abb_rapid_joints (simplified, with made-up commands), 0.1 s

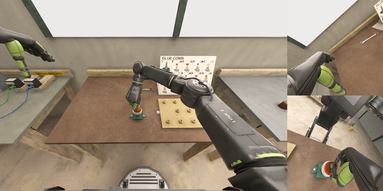R joints 83 -1 -87 48 117 -100 -109, 459 42 99, 0 1 -100, -94 33 0, 6, tips 18 31 107, 18 59 108, 6 45 63, -11 43 56, -22 42 51. L joints 106 75 -63 103 86 -98 27, 433 392 381, 0 0 -100, -100 0 0, 96, tips 15 12 123, 21 -106 124, 4 -106 125, -13 -107 122, -28 -104 102. Torso joints 454. Base. Head 0 46. Camera 104 3 563, 69 0 -72, 0 -100 0
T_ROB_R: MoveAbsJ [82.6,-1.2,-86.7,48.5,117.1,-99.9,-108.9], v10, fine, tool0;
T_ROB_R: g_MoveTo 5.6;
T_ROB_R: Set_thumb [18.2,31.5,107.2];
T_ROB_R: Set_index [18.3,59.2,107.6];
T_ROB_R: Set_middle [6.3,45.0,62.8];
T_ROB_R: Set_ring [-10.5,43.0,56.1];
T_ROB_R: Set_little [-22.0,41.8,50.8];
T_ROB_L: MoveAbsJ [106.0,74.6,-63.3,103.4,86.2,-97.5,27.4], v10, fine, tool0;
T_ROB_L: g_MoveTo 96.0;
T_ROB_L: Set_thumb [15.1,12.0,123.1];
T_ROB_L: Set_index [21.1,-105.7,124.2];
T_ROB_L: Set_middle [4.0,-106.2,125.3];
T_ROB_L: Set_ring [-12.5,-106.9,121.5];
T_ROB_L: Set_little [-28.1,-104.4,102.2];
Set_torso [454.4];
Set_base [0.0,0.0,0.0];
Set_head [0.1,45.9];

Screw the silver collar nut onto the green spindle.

T_ROB_R: MoveAbsJ [82.5,-1.5,-86.8,47.7,117.0,-100.1,-109.3], v40, fine, tool0;
T_ROB_R: g_MoveTo 0.0;
T_ROB_R: Set_thumb [17.8,35.1,105.5];
T_ROB_R: Set_index [19.4,53.3,105.1];
T_ROB_R: Set_middle [6.3,44.8,63.1];
T_ROB_R: Set_ring [-10.3,42.9,56.0];
T_ROB_R: Set_little [-21.4,41.3,51.1];
T_ROB_L: MoveAbsJ [106.0,74.6,-63.3,103.4,86.2,-97.5,27.3], v10, fine, tool0;
Set_base [0.0,-0.2,0.0];
